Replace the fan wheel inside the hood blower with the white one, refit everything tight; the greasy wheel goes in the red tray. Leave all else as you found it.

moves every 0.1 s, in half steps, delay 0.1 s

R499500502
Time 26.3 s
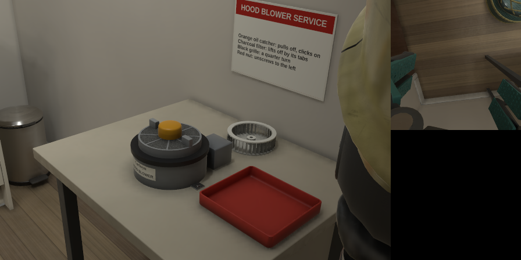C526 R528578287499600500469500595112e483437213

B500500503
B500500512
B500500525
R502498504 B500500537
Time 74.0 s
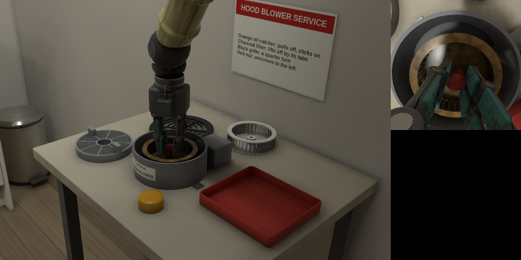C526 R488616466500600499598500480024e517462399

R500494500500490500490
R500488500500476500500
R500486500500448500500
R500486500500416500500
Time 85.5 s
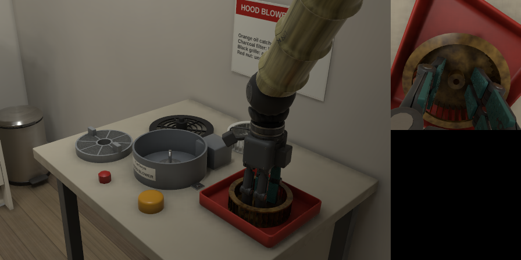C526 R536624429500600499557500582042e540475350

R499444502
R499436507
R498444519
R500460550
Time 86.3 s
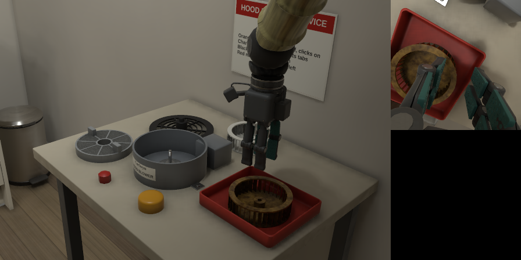C526 R537608448500600499557501582042e538468357

R503490603
R503494603
R503496606
R500498607
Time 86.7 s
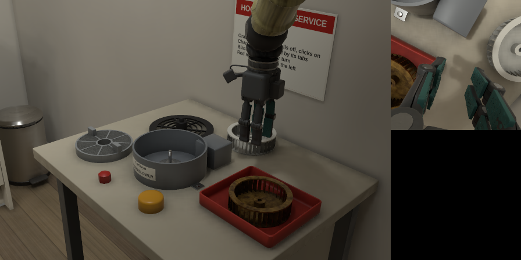C526 R538606474500600499557501582042e531475379

R500500604
R501502602
R503504593
R504508571
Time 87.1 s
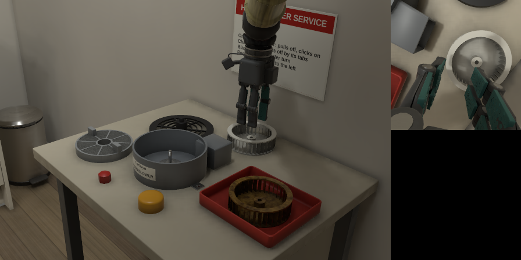C526 R538606496499600499557501582042e522484396

R503510547
R503506521
R499500507
hold
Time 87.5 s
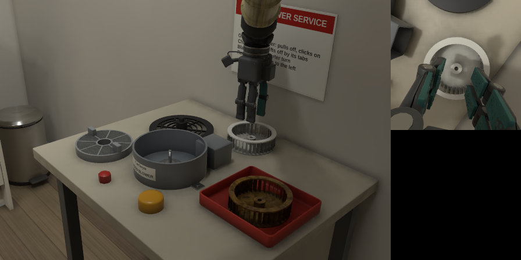C526 R538608502500600499557501582042e518489401

hold
hold
R501500498
R503500497
R503500497
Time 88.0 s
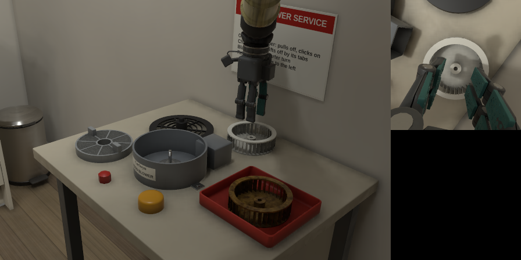C526 R538608502500600499557500582042e518488401

hold
hold
hold
R504526498
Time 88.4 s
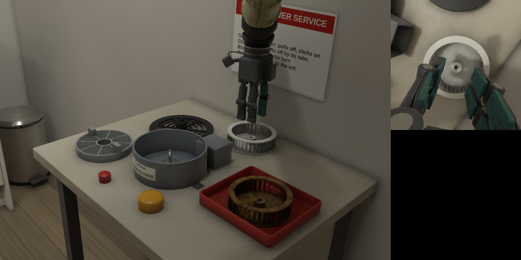C526 R539608502500600499557500582042e518488401

R508554496
R505570497
R503566500
R498552499
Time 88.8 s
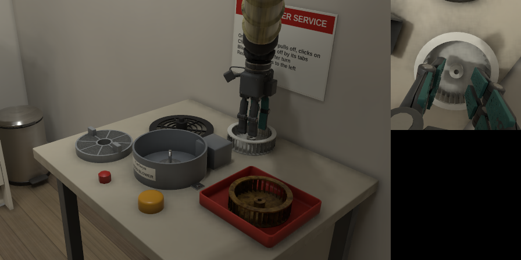C526 R540619501500600499557501582042e516496402

R497532500
R499514502
hold
hold
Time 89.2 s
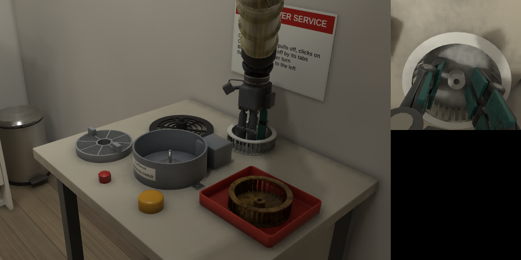C526 R540626502500600499557501582042e514503404

R500498500500500500470
hold
hold
hold
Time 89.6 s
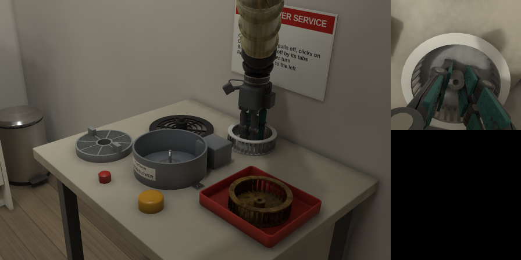C526 R540626502500600499557501582020e514503404

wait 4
R497498500
hold
hold
hold
R496464499500500500490
R489430494500496500500
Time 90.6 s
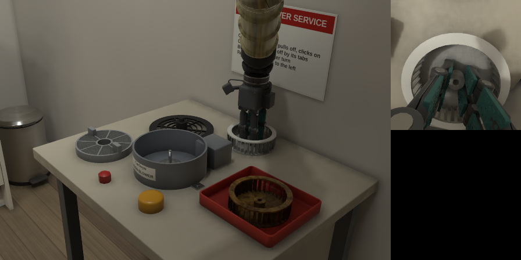C526 R540626502500600499557501582019e514502404

R476410482500490500500e530414470
R453414469499488502500e532410464
R436424458499486502500e529410459
R424442448499484502500e526424459
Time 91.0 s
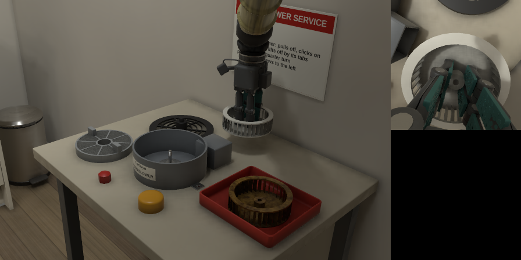C526 R534609498500600500552500586019e520486398

R415458443499484502500
R410470439499484502500
R409484438499482502500
R407494436499482502500
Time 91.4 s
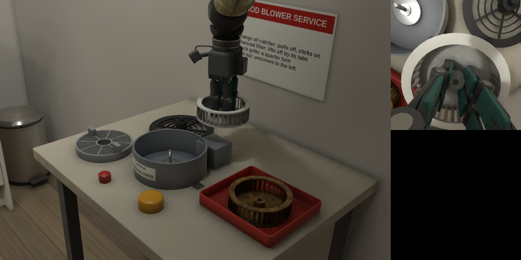C526 R517600486500600500541500591019e525470389

R407506436499484502500
R410516439497486500500
R421532445497488500500
R436542458499490502500
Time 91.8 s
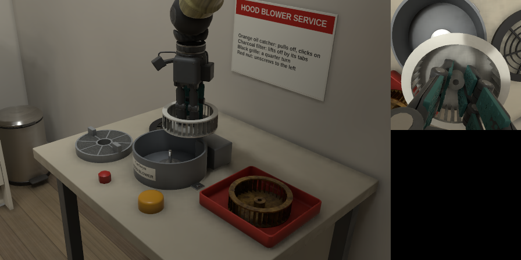C526 R497601472501600500530500595019e526464386

R464548475
R488542493
R497526500
hold
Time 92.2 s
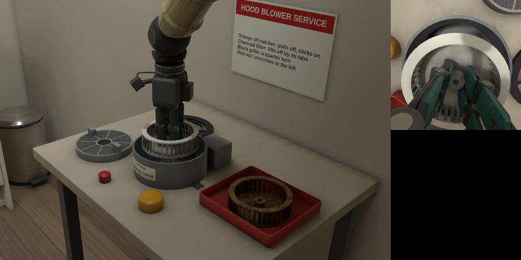C526 R489610466500600499526501597019e525468388

hold
R497496500500498500500
hold
R500500500
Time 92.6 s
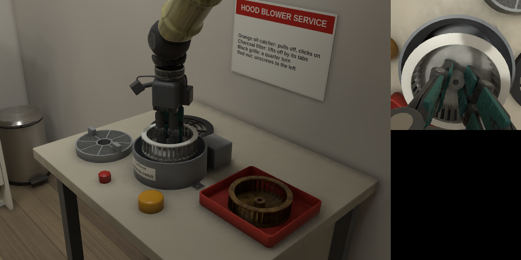C526 R488611466500600499525501597019e525469389

R501500498
hold
hold
R500498500
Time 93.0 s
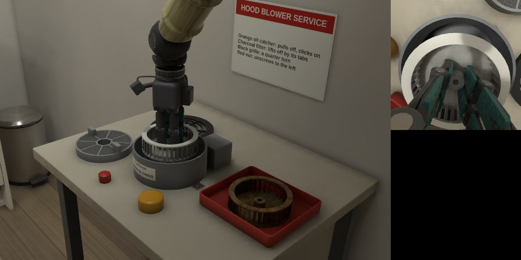C526 R489611466500600499525501597019e525469389

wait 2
R500504500
R499508502
R497514500
R498516499
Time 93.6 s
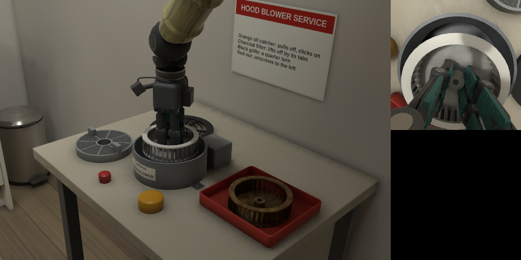C526 R489612466500600499525501597019e525469389

R498518499
R500516500
R500512500
R500508500
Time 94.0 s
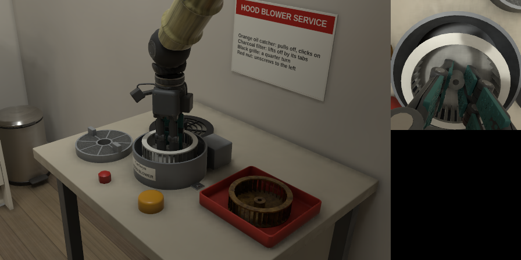C526 R488616466500600499525501597019e524472390

hold
hold
R499504502
R499502504
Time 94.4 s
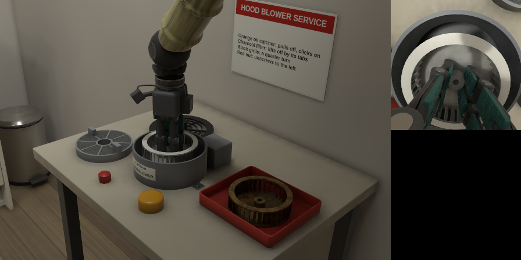C526 R488616466500600499525501597019e524472390

R496502502
R495500496
R498498493
R501498493
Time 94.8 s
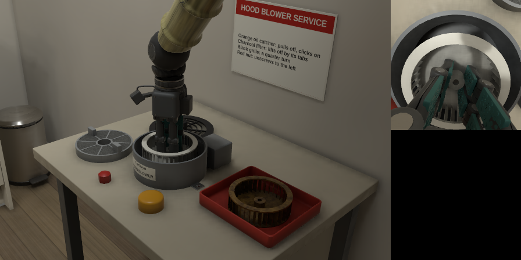C526 R488617466500600499525501597019e524472391

R504498495
R506498499
R503500500
R500502500
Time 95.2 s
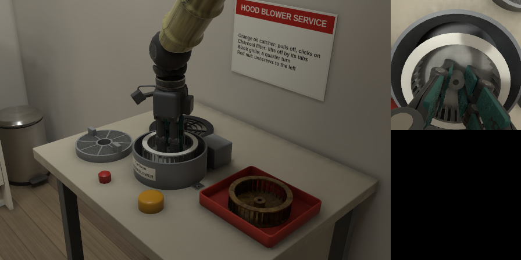C526 R489617466499600499525501597019e525473390

R498502499
hold
hold
R498510499
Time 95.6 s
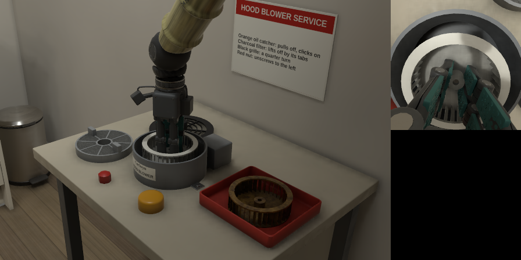C526 R488617466500600499525501597019e524473391

R498520499
R500520500
R500512500
hold
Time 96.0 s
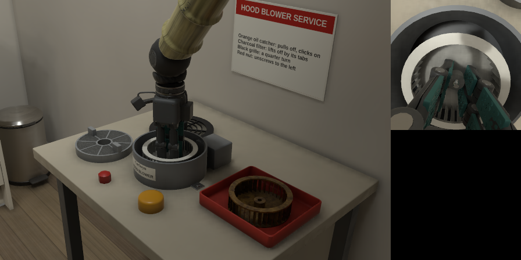C526 R488621466500600499525501597019e524475392

hold
hold
R498502499500500500523
hold
hold
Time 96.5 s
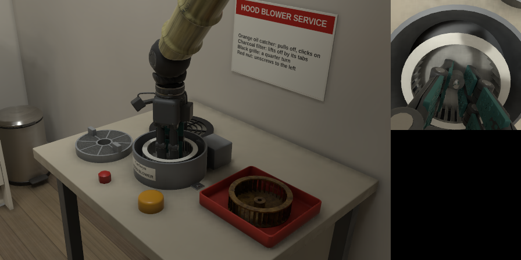C526 R488621466500600499525501597019e524475392

R500500500
R500494500
R500466500
R499438502
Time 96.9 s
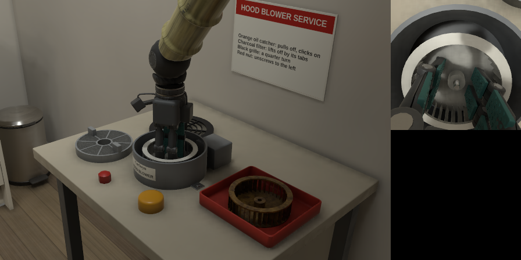C526 R488621466500600499525501597042e524475392

R494426498500498500500
R485432493500490500500
R453454482500466500500
R419478469500440500500
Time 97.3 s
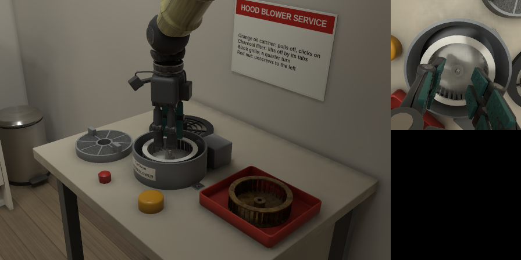C526 R487607466500600500522500598042e525465387

R400498461498422499500
R395510460498414499500
R398522460499412502500
R407528462499416502500
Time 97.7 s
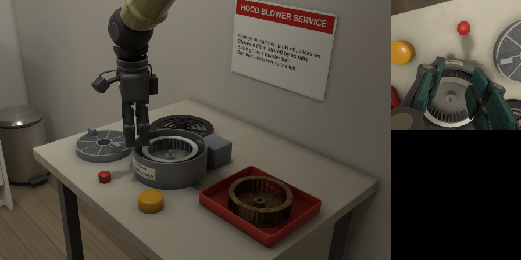C526 R467605458501600500468501595042e521462392

R432532470500432500500
R457530483500452500500
R481518495499476502500
hold
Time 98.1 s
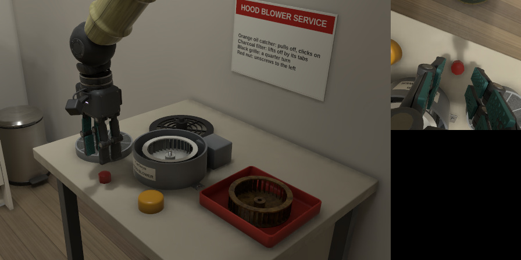C526 R452611452501600500425501566042e516464401

R500500500500500500500
hold
hold
R503520505500504500500
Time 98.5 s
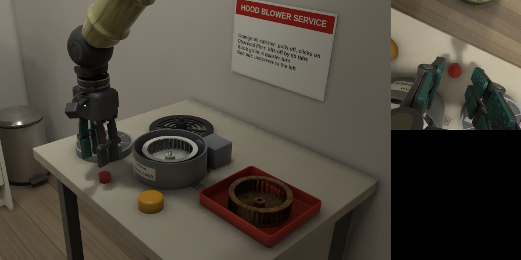C526 R451612451500600499423501564042e515464402

R509542508500506500500
R506554505
R503552503
R500542500
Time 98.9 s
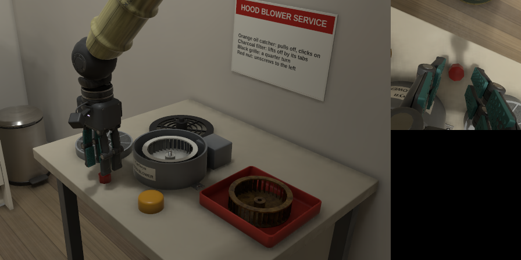C526 R453619453500600499425501566042e514470404

R500526500
R500512500
hold
hold
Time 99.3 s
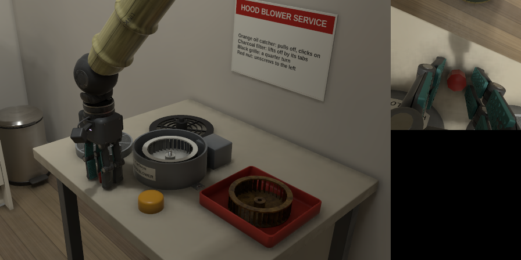C526 R453626453500600499425501566042e514475406

R498498499500500500471
hold
R500500500
hold
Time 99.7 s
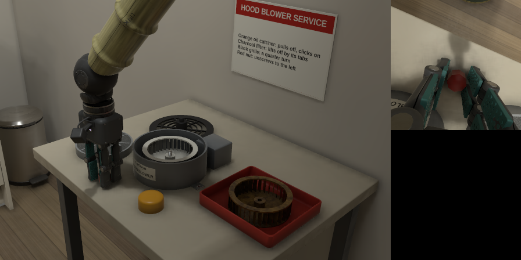C526 R453626453500600499425501566025e514475406

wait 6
R499502502
hold
hold
R499502502
hold
R499496502
R500472500
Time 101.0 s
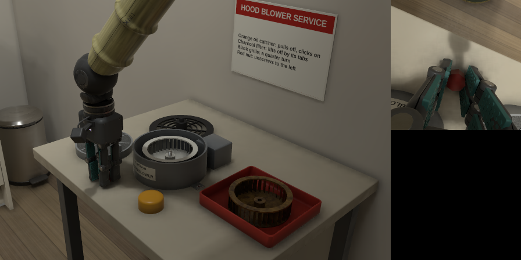C526 R453626453500600499425501566024e513475406

R502446501
R507432504500490500500
R518432507500478500500e512448473
R534440512499466502500
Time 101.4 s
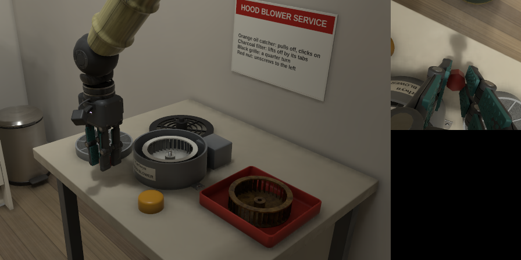C526 R454614453500600500421500561024e514467404

R550452518499456502500
R559464523500450500500
R563474524501448498500
R566482526498448499500
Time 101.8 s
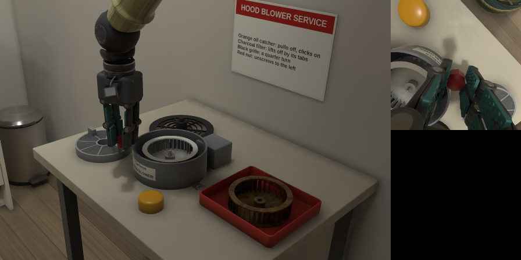C526 R465605458499600500405500532024e518459396

R569490526498450499500
R569498526500450500500
R566506526501450498500
R559518523501460498500
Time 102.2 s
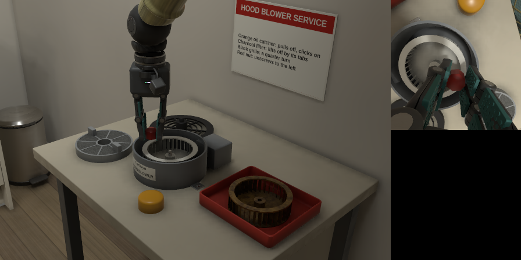C526 R480603463499600499400499494024e522459391

R546528517501474498500
R525536510501488498500
R507536504500496500500
R500522500
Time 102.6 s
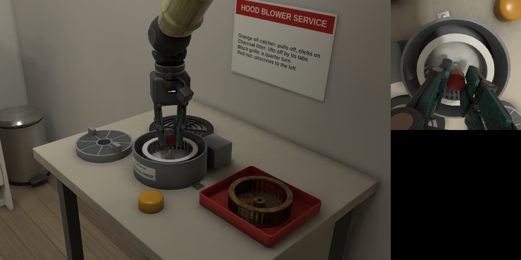C526 R489610466500600499403500478024e524465390

hold
hold
hold
hold
R499500502
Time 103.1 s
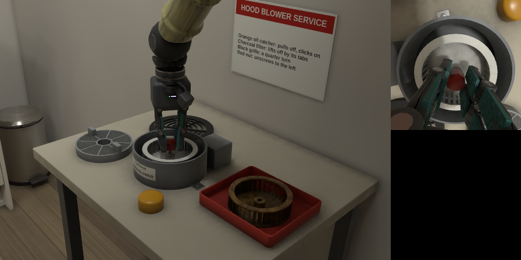C526 R489612466500600499403500477024e524467390

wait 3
R499504502
R497508503
R499512502
R500512500
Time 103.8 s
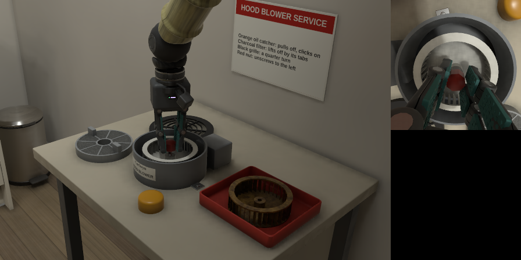C526 R488613467500600499403499477024e523468391

R500514500
R500518500
hold
hold
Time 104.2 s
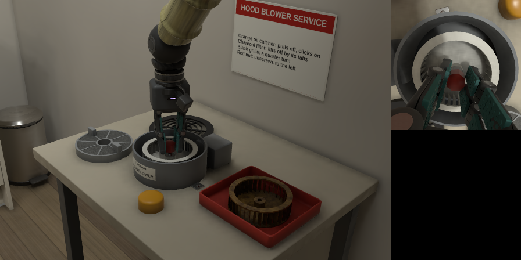C526 R488613467500600499403500477024e523469392

R498508499
R500500497
R500504497
R500512497
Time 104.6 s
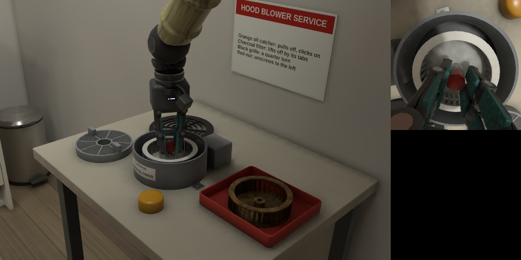C526 R488613467500600499403500477024e523468391

R500512500
hold
hold
R499498502
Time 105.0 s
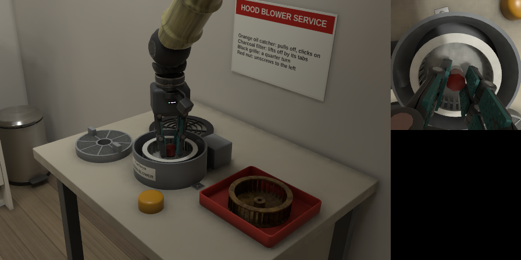C526 R488615466500600499403500477024e523470392

R499498502500502500500
R499500502500516500500
R499502502500534500500
R499502502500564500500e485478519
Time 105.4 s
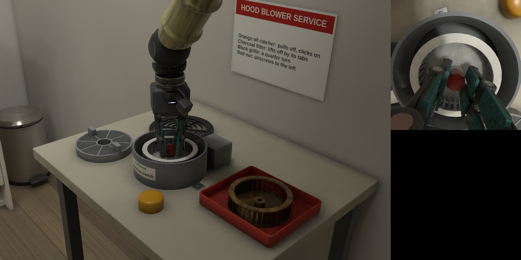C526 R488615466500600499402500482024e523470392

R499502502500590500500e472464534
R499502502500602500500
R499502502500604500500
R499502502500604500500e483480517
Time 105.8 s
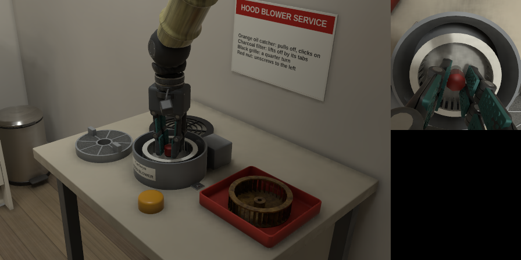C526 R488615466500600499409500541024e519464396

R497502503500604500500
R499502502500606500500
R499502502500606500500e478480523
R500502500500606500500
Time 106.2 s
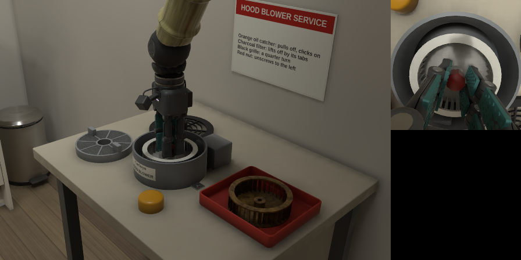C526 R488615466500600499465501594024e516461400

R499502502500608500500
R500502500500604500500
R500502500500596500500
R500502500500594500500
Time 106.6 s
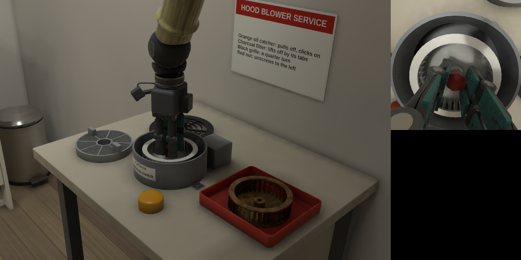C526 R488615467500600499542501591024e510456405

R500502500500600500500
R499502502500606500500
R497502500500610500500e453474539
R497502500500610500500
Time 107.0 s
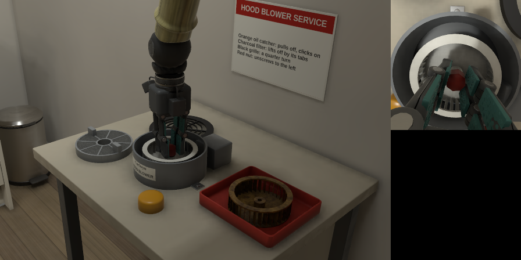C526 R488615467500600499593500537024e504452411

R497500500500608500500
R497500500500608500500e444480539
R497500500500608500500
R496500502500608500500
